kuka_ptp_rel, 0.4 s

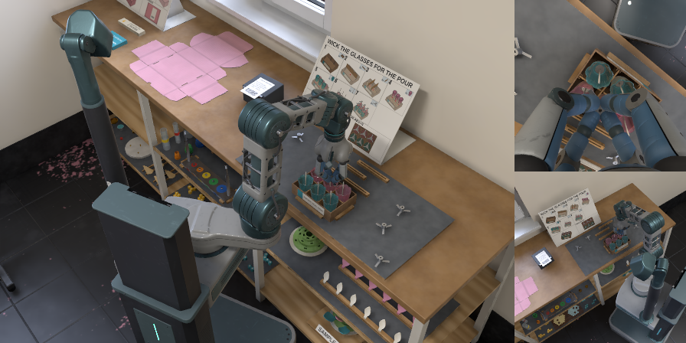R joints 73 -55 -2 121 1 61 -79, 389 -255 147, 0 -1 -100, 51 86 -1, 8, tips 0 -14 157, 13 0 157, 0 13 157, -14 0 157. Torso joints 540. Base. Camera -783 -666 1385, 62 35 -70, 46 -89 -4

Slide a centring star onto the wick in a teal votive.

PTP_REL {A1 -2.03, A2 -3.79, A3 -3.30, A4 3.20, A5 0.28, A6 -0.09, A7 4.86}
GRIP(0.0)
